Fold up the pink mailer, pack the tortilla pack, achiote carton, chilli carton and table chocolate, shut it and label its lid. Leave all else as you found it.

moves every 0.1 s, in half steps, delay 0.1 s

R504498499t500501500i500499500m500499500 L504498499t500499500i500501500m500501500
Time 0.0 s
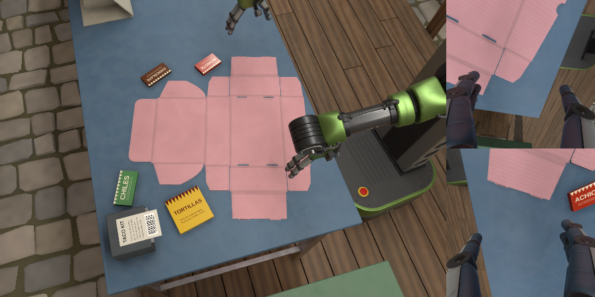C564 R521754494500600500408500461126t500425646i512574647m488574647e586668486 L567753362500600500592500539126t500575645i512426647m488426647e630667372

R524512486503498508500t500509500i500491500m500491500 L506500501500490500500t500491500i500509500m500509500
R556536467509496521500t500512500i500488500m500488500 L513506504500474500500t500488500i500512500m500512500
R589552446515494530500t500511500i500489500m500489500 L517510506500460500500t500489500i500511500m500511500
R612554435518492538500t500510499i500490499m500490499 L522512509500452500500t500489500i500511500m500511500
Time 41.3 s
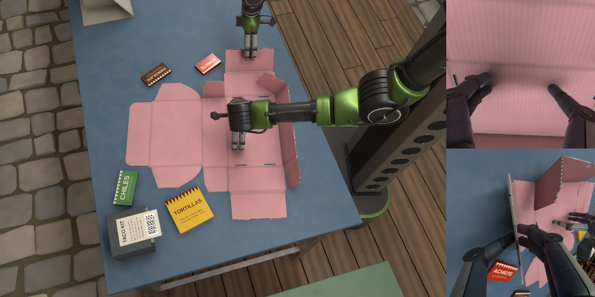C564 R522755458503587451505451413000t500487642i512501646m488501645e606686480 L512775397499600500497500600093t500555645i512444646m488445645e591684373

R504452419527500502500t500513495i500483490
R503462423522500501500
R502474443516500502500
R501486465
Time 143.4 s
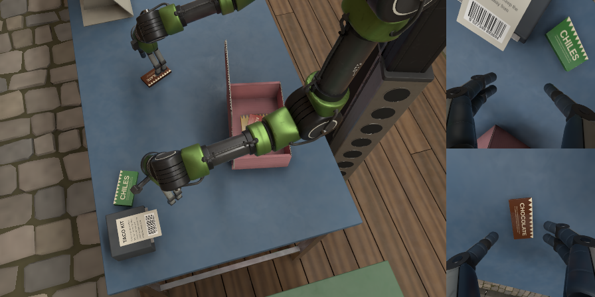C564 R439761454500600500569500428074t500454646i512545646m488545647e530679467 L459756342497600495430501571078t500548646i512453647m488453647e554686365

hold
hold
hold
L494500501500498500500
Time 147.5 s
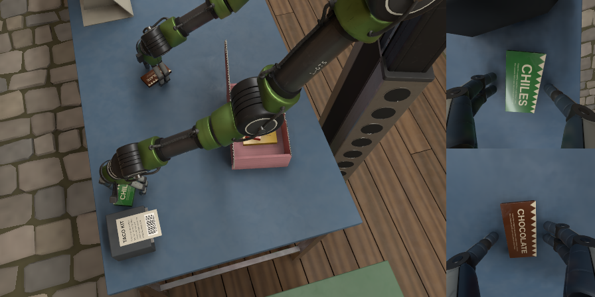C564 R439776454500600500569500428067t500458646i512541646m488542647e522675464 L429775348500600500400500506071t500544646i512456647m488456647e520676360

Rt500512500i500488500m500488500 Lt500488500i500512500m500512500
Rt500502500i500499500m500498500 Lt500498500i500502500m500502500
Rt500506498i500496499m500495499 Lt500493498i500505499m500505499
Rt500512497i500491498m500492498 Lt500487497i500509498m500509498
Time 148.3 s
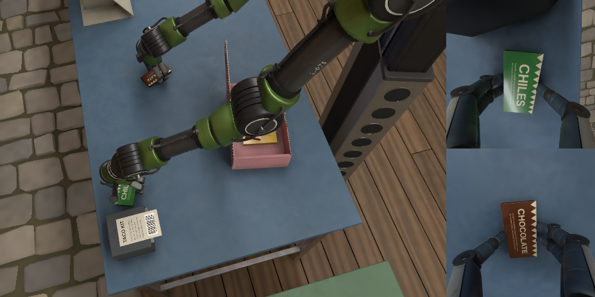C564 R439775454500600500569500428045t500470645i512532646m488532646e523675465 L429775348500600500400500506049t500533645i512466646m488467646e521677361

R502418500t500514497 L501418504
R504412501 L502412502
R504436501 L504436501
hold
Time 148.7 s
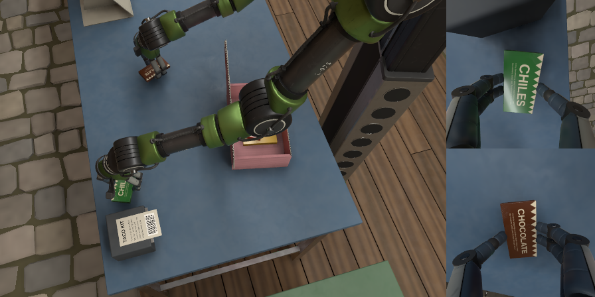C564 R440764454500600500568500427045t500469645i512531646m488531646e529679467 L428764348500600500400500506049t500533645i512467647m488467646e527679362

hold
hold
L500496500
hold
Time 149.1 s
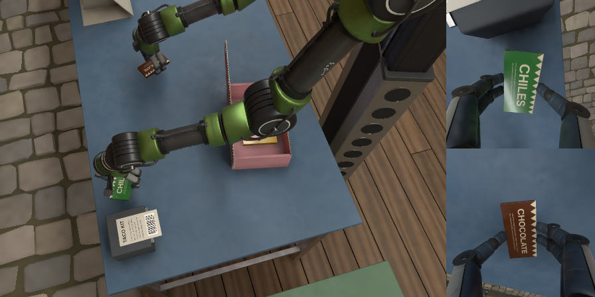C564 R439762454500600500568500427045t500469645i512531646m488531646e530679467 L428762348500600500400500506049t500533645i512467647m488467646e527680362

R520492511 L503482491
R547480529 L498458474497500496500
R574470546 L499440452
R589462555 L504438433497500494500
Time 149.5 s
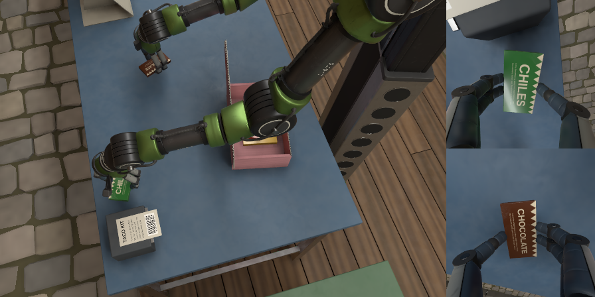C564 R443760456500600500568500427045t500469645i512531646m488531646e537682470 L428759346501600500400501506049t500533645i512467647m488467646e527679361

R596460560 L508448418500500498500
R598460562 L502458409500500502500
R598460562 L498470419503500506500
R598460560 L498482448
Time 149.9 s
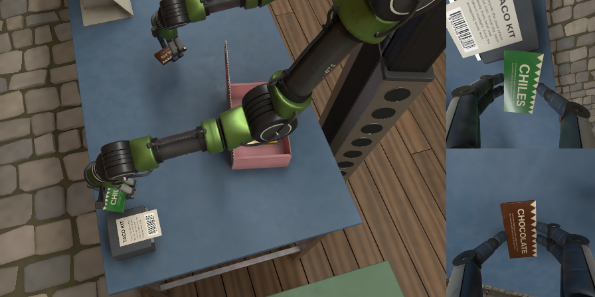C564 R458754465500600500569500427045t500469645i512531646m488531646e555686476 L428750333501600499400501506049t500533645i512467647m488467646e526679357

R582466550 L500492476500500502500
R553478532
hold
hold
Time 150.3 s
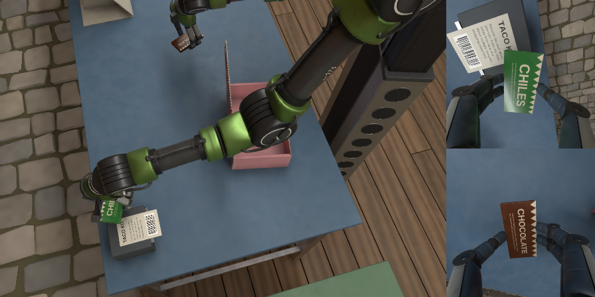C564 R470749472500600500568500427045t500469645i512531646m488531646e566687479 L428749328500600500400500506049t500533645i512467647m488467646e526678355

hold
hold
hold
B497500501
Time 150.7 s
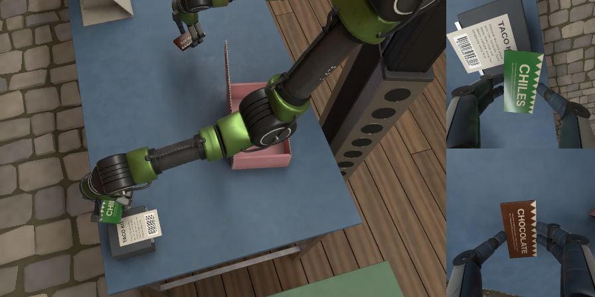C564 R470749473500600500568500427045t500469645i512531646m488531646e566687479 L428749328500600500400500506049t500533645i512467647m488467646e526678355

B490499504
B479497508
B467496513
B457495517
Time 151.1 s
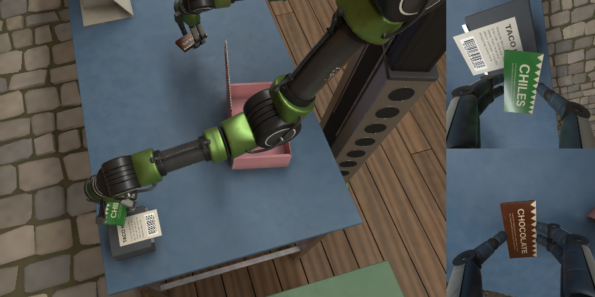C564 R474750471501600500570499428045t500469645i512531646m488531646e574687480 L435750326501600500400501505049t500533645i512467647m488467646e537679355

B449494520
B443493523
B438493525
R498500502 B436492526
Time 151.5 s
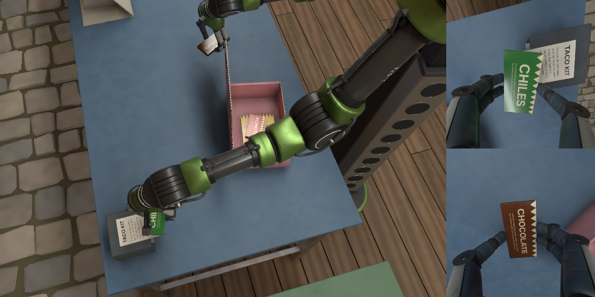C564 R496749467500600500574500433045t500469645i512531646m488531646e594687481 L466749319500600500400500498049t500533645i512467647m488467646e566678354

B435492526
B437492525
B440492524
B445493522
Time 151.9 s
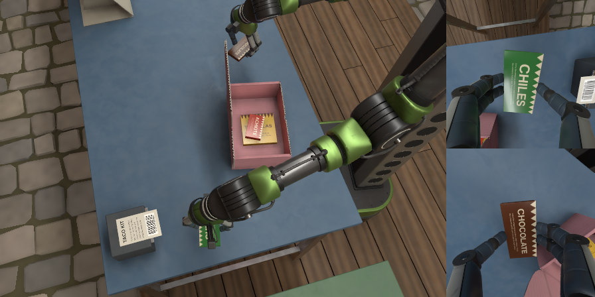C564 R521749463500600500579500439045t500469645i512531646m488531646e617687485 L502749313500600500400500490049t500533645i512467647m488467646e598678356

B452494519
B462496515
B472497511
B483498507
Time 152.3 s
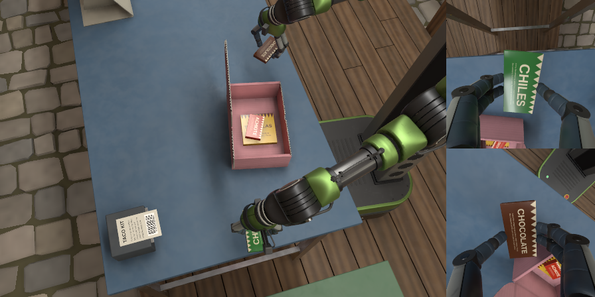C564 R539749462500600500582500443045t500469645i512531646m488531646e632687488 L528749311500600500401500485049t500533645i512467647m488467646e619678359

hold
hold
hold
hold
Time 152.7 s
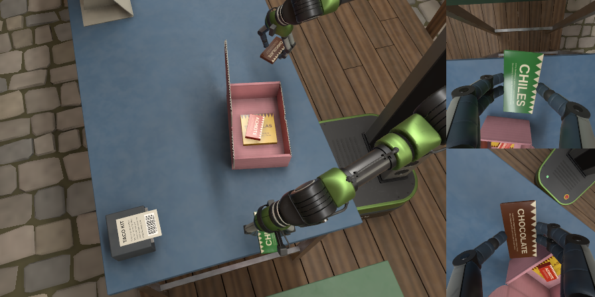C564 R540749462500600500583500444045t500469645i512531646m488531646e633687489 L531749311500600500401500484049t500533645i512467647m488467646e621678359

hold
hold
hold
hold
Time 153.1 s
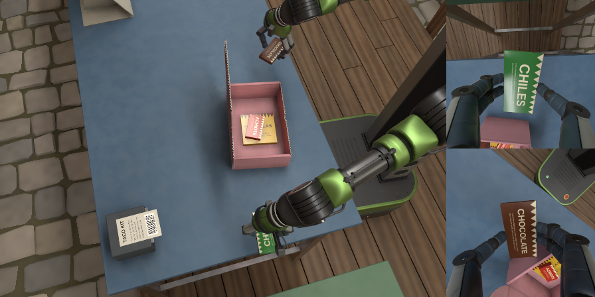C564 R541749462500600500583500444045t500469645i512531646m488531646e633687489 L531749311500600500401500484049t500533645i512467647m488467646e621678359

hold
hold
hold
hold
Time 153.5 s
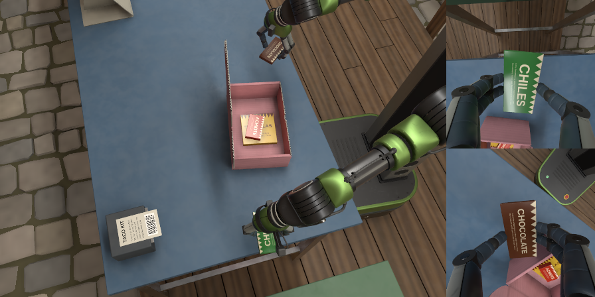C564 R540749462500600500583500444045t500469645i512531646m488531646e633687489 L531749311500600500401500484049t500533645i512467647m488467646e621678359

hold
L501496546500508500500
L499498589500516500500
L499498626500524500500
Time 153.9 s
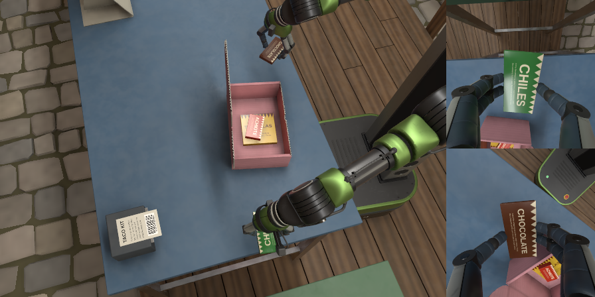C564 R541749462500600500583500444045t500469645i512531646m488531646e633687489 L531749314500600500401500486049t500533645i512467647m488467646e622679362

L500498637500526500500
L501496643500526500500
L501496643500526500500
L499498644502526500500
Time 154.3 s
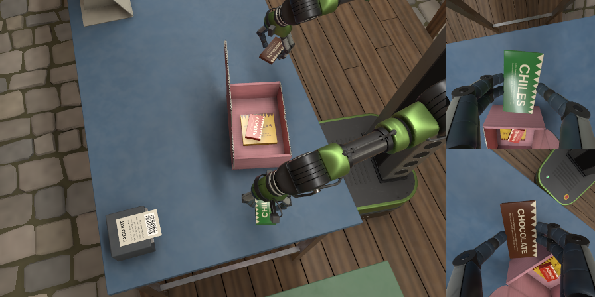C564 R541749462500600500583500444045t500469645i512531646m488531646e633687489 L531749335500600499400500500049t500533645i512467647m488467646e628683370

L499498642502526500500
L499498642502526500500
L499498642502526500500
L501498641502528502500
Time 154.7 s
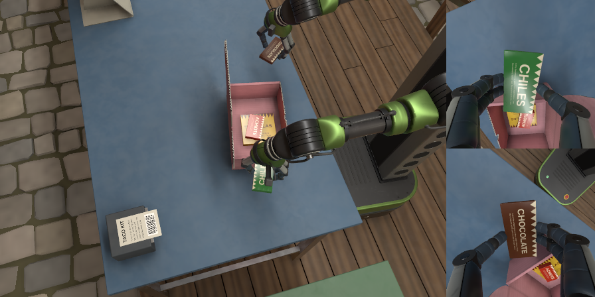C564 R541749462500600500583500444045t500469645i512531646m488531646e633687489 L530749358500600499401500514049t500533645i512467647m488467646e632684376

L501498641502528502500
L501496641502526500500
L499496642500526500500
L499498642500526500500
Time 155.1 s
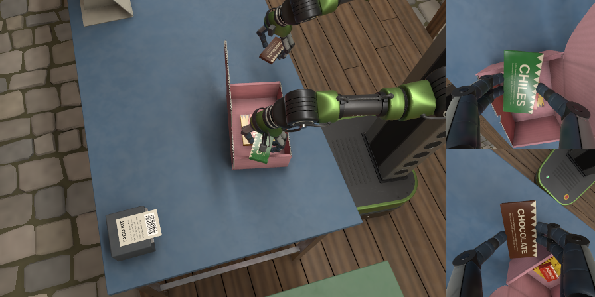C564 R541749462500600500583500444045t500469645i512531646m488531646e633687489 L530749380500600500404500529049t500533645i512467647m488467646e633684380

L498504636502526500500
L497528600t500486497i500514496m500513497
L494556555
L491580522502504502500
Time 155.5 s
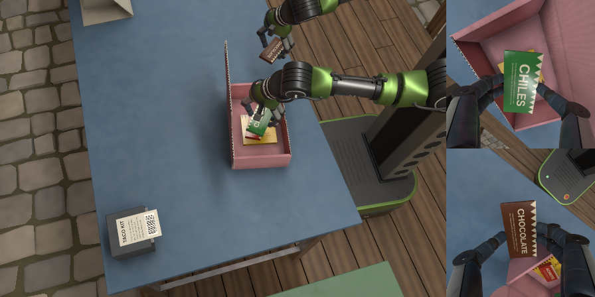C564 R541749462500600500583500444045t500469645i512531646m488531646e633687489 L529751400500600500409501540049t500533645i512467646m488467646e630683383

L490588503
L490578500
L493560497
L496536499
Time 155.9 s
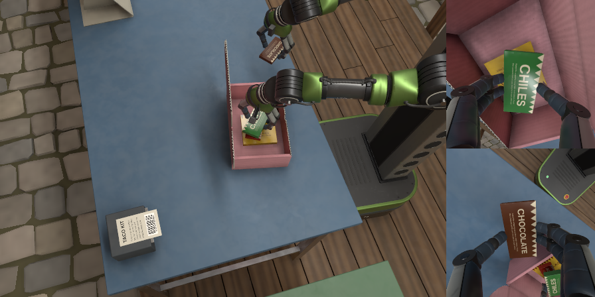C564 R540749462500600500583500444045t500469645i512531646m488531646e633687489 L527764401500600500409500542049t500533645i512467646m488467646e624682384

hold
hold
hold
hold
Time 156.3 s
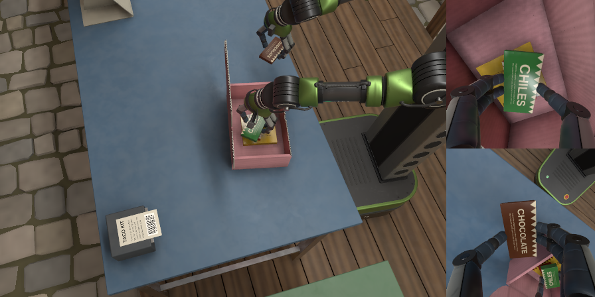C564 R541749462500600500583500444045t500469645i512531646m488531646e633687489 L527768401500600500409500541049t500533645i512467646m488467646e623682384

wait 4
L504498499
hold
hold
hold
R510460484496490501500 Lt500489498i500510498m500509498
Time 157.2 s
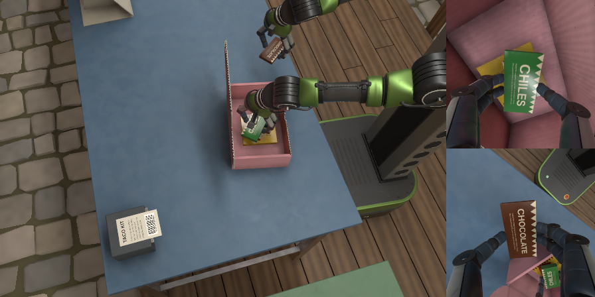C564 R541749462500600500583500444045t500469645i512531646m488531646e633687489 L527768401500600500409500541049t500533645i512467646m488467646e624682384

R518422471494480503500 L502500500t500496500i500503500m500503500
R522390458492470503500 Lt500501500i500499500m500499500
R523380452490464503500 Lt500502500i500498500m500498500
R517382449490460503500 Lt500503500i500497500m500497500
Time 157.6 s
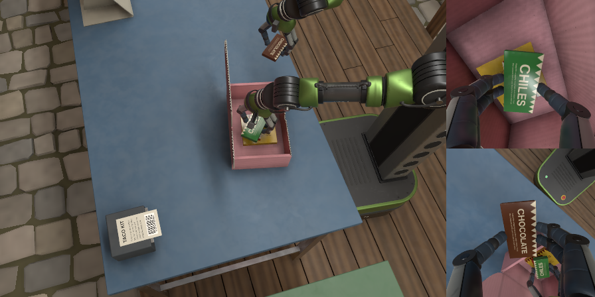C564 R543738457499600497588499453045t500469645i512531646m488531646e636687490 L527768401500600500409500541052t500535645i512466646m488466646e624682384

R510390444491456505500 L502494500t500504500i500496500m500496500
R497412440493454505500 L500476500t500507500i500493500m500493500
R486438431495454505500 L502452500
R473478417499456504500 L512416500
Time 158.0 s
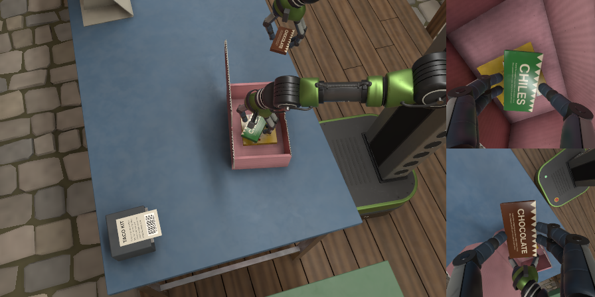C564 R543722448498600492597500476045t500469645i512531646m488531646e634687489 L527766401500600500409500542063t500541645i512461646m488461646e625682384

R465514404501458504500 L522390497
R462542396502466502500 L518384475
R462560394504472501500 L511394450
R464572396506480501500 L504404431
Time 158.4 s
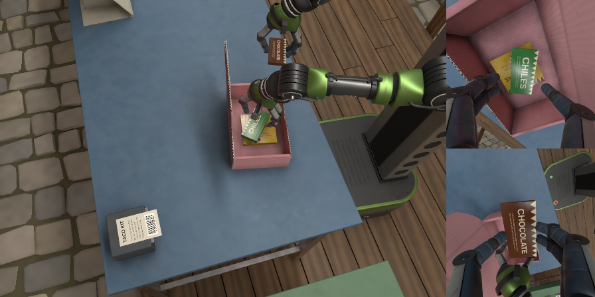C564 R538724433498600492600502497045t500469645i512531646m488531646e625686483 L529750399499600501409499542068t500543645i512458646m488458646e631684382

R466580396506484501500 L498410421
R470582395506488499500 L498412419
R474582397506492499500 L496412418
R478582396506494499500 L498412417
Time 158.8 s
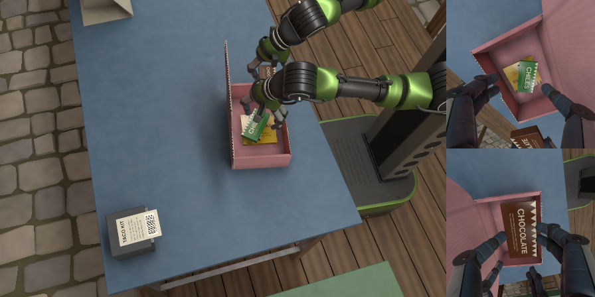C564 R532736417499600496600501506045t500469645i512531646m488531646e615684474 L528736387499600501409499541068t500543645i512458646m488458646e631684380

R481580400506494499500 L496416422
R485578425 L500438443
R488576459
R490574485
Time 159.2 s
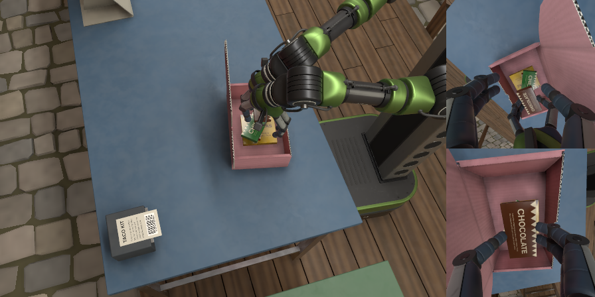C564 R529749402501600500600499510045t500469645i512531646m488531646e607679463 L528724376499600501409499542068t500543645i512458646m488458646e629683377

R492572499
R492564501
R494552503
R496532501
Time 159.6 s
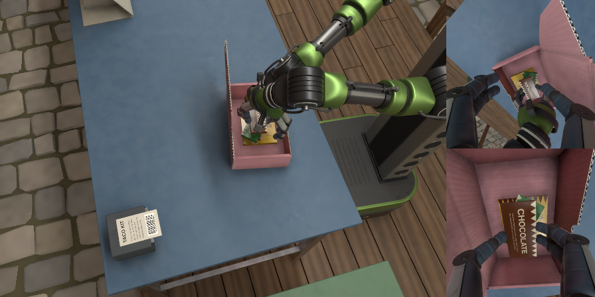C564 R527761401500600500600500510045t500469645i512531646m488531646e603677460 L528723375500600501409500542068t500543645i512458646m488458646e629683377

hold
L502498500
R502500502
hold
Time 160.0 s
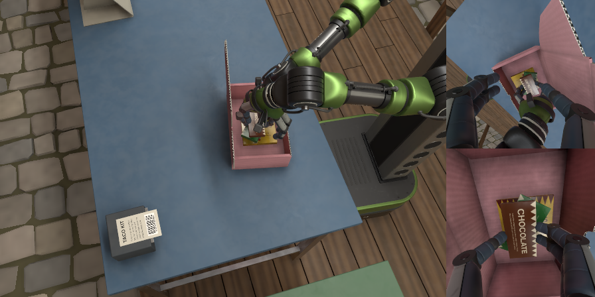C564 R526764401500600500600500510045t500469645i512531646m488531646e602677459 L528723375500600501409500542068t500543645i512458646m488458646e629683377

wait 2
Rt500511498i500490498m500491498 Lt500496500i500504500m500504500
Rt500504500i500497500m500497500 Lt500488500i500512500m500512500
R500500502t500499500i500501500m500501500 Lt500488500i500512500m500512500
Rt500498500i500502500m500502500 Lt500496500i500503500m500503500
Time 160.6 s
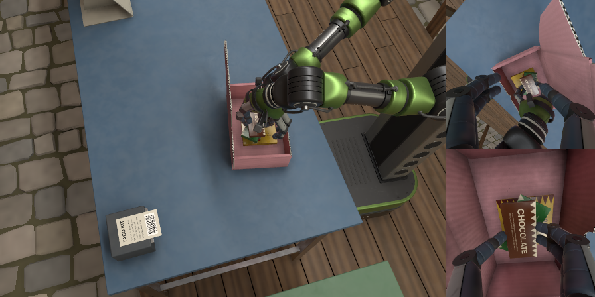C564 R527764401500600500600500510046t500468645i512532646m488532646e602677459 L528723375500600501409500541055t500536645i512465646m488465647e629683377

Rt500497500i500503500m500503500 Lt500493499i500505499m500505499
Rt500496500i500504500m500504500 Lt500497500i500503500m500503500
R502498502t500493500i500506500m500506500 Lt500494499i500504500m500505500
Lt500486496i500511498m500511498
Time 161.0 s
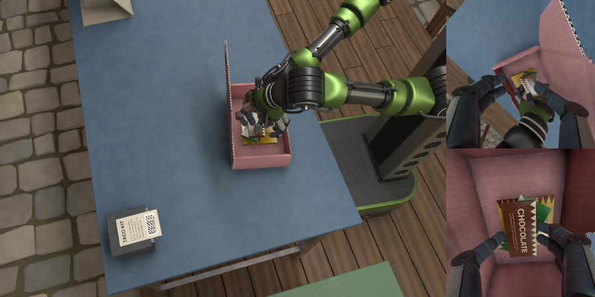C564 R526764401500600500600500510054t500465645i512535646m488535646e602677459 L528723375500600501409500541042t500530645i512470646m488470646e629683377

Lt500498500i500501500m500501500
Lt500493499i500506499m500506499
Lt500507502i500497501m500496501
Lm500497501
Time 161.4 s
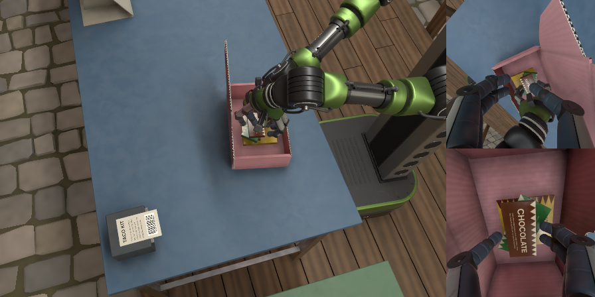C564 R526764401500600500600500510062t500460645i512539646m488539646e602677459 L528723375500600501409500541029t500522644i512476645m488476646e629683377

hold
hold
R502494502
R502476502
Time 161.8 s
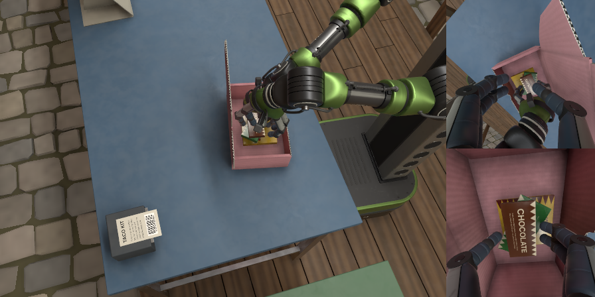C564 R526764401500600500600500510062t500460645i512539646m488539646e602677459 L528723375500600501409500541038t500528645i512473646m488473647e629683377

R504454501
R510430502
R519418503
R517434504
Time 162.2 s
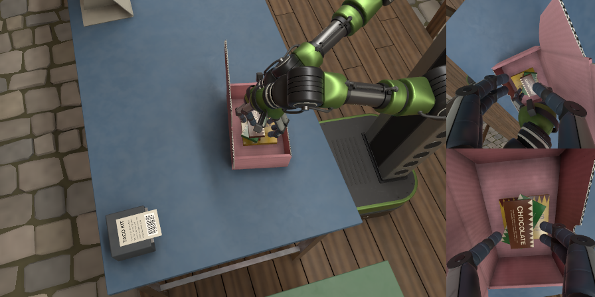C564 R527755401500600500600500510062t500460645i512539646m488539646e605679462 L528723375500600501409500542038t500528645i512473646m488473647e629683377

R512460502
hold
hold
hold
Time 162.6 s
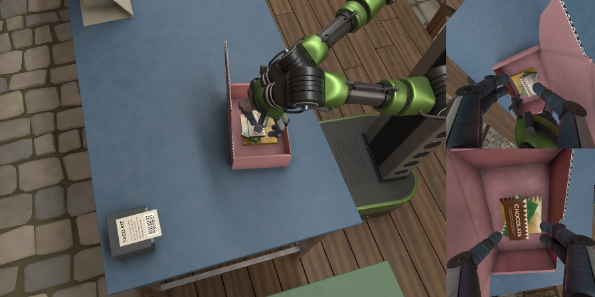C564 R529751401500600500600500510062t500460645i512539646m488539646e607680463 L528723375500600501409500541038t500528645i512473646m488473647e629683377

hold
hold
hold
L503498504
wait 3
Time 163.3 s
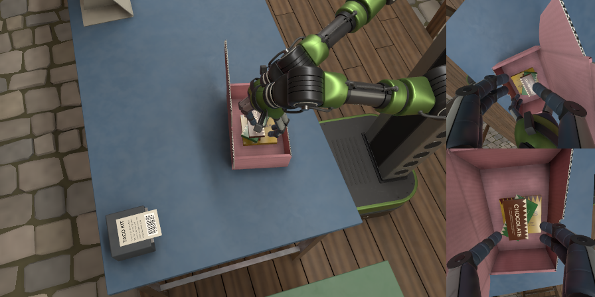C564 R529751401500600500600500510062t500460645i512539646m488539646e607680463 L528723375500600501409500541038t500528645i512473646m488473647e629683377

R500490502491514497500t500504500i500496500m500496500
R500480502483526496500t500512500i500488500m500488500
R501472504475536494500t500506500i500495500m500495500
R499468504471540494500t500502500
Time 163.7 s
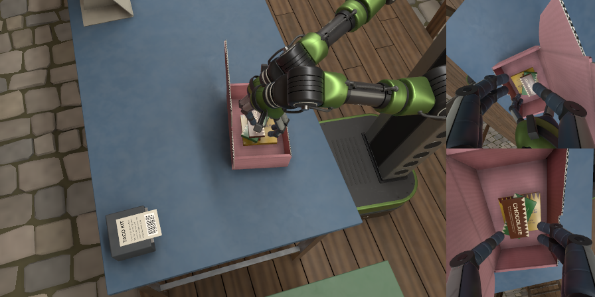C564 R529748401501600493600498499047t500468645i512532646m488532647e607680464 L528723375500600501409500542038t500528645i512473646m488473647e629683377

R499466504471542492500t500501500i500499500m500499500
R497462505471542492500t500511498i500492499m500492499
R495460505471542492500t500503500i500497500m500497500
R495458505471542492500t500503500i500498500m500497500
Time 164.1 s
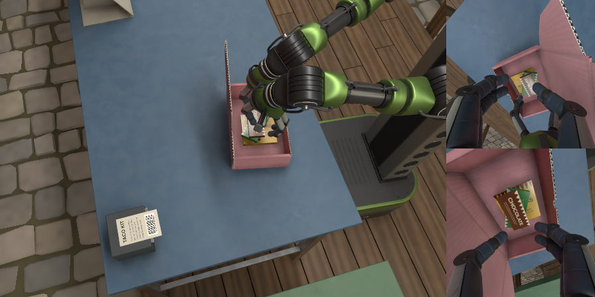C564 R528743401502597476597492477038t500473645i512528646m488528646e609681468 L528723375500600501409500541038t500528645i512473646m488473647e629683377

R492456503471542494500t500509498i500492499m500492499
R493454505473542494500t500502500i500498500m500498500
R491454505473544492500t500497501i500500501m500501501
R490452503473542492500i500503501m500503501
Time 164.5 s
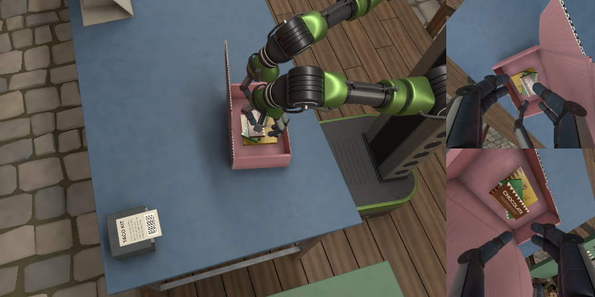C564 R526736401498592461589484456033t500475645i512526646m488525646e610682470 L528723375500600501409500541038t500528645i512473646m488473647e629683377

R488450504473544492500
R488450504473544492500
R488448504473544492500
R488448504473542494500 L504500501498502500500
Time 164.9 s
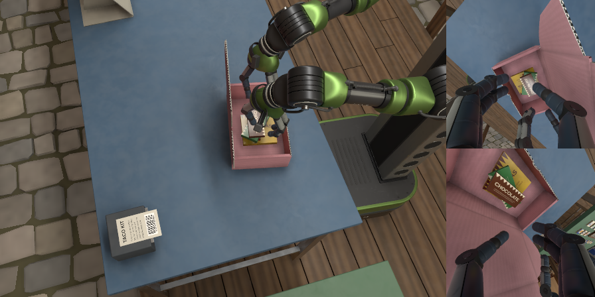C564 R524728401491585449575472440038t500472646i512527647m488527647e611683472 L528723375500600501409500542038t500528645i512473646m488473647e629683377

R486446504473542494500 L506502499492514501500
R486446504473544494500 L508508497486528502500
R486446502474544492500 L509510495482540503500
R486448502474544492500 L511512494480544503500
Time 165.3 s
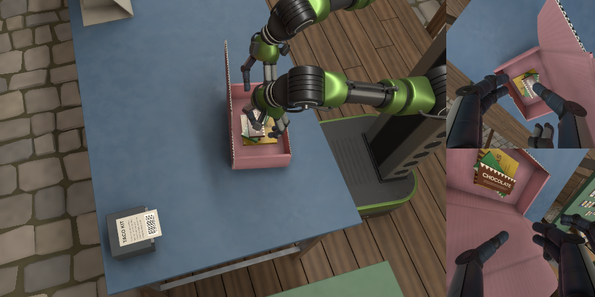C564 R522719402480577440558460429038t500472646i512527647m488527647e612683473 L529724374499600495415502552038t500528645i512473646m488473647e629683377

R484446500474544492500 L512512496479546505500
R484448500475544494500 L512514496479546505500
R484446498475544494500 L512512496479546507500
R486448498475546494500 L510512497479546507500
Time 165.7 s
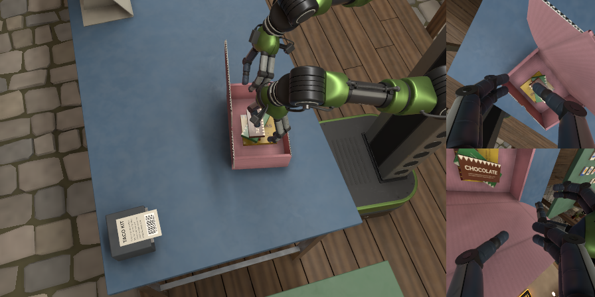C564 R518711401468570436537447424038t500472646i512527647m488527647e611683473 L530726373493598484430507571038t500528645i512473646m488473647e631684378

R486448498476546491500 L510510499479546507500
R486450498476546491500 L510512499479546507500
R485452496476544491500 L510512500479546509500
R485454496476544491500 L510512500479546509500
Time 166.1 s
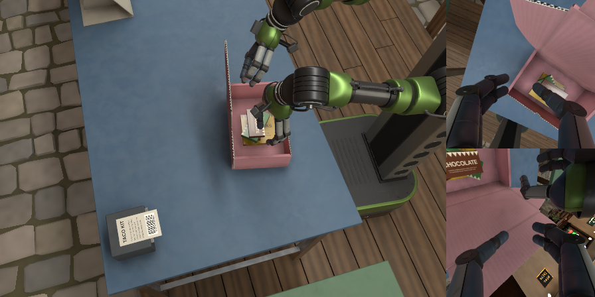C564 R515703401454563437515436425038t500472646i512527647m488527647e610682472 L531728372484596475450514585038t500528645i512473646m488473647e634685379

R485454494477546493500 L510510500479546509500
R485454494479546493500 L510510500479546509500
R485458494478546491500 L510510500479546509500
R485460492478546491500 L508510501481546509500
